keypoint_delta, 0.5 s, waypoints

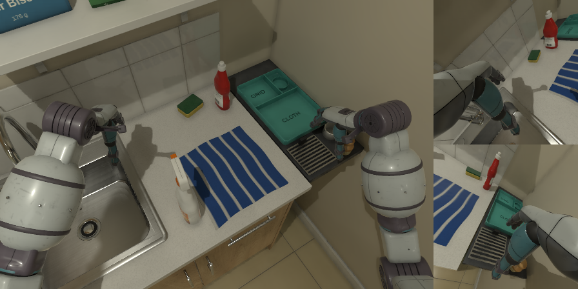R 343 801 568, 0 100 0, -37 0 93, 119, tips 21 -13 152, 30 130 154, 6 130 155. L -316 705 508, 0 100 0, 12 0 -99, 119, tips 21 14 152, 30 -130 154, 6 -130 154. Base. Camera 934, -2 82 57, 100 3 0

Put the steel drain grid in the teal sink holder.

R500500500500500500500499500t500500500i500500500m500500500 L518500512491500500510500501 B505469535
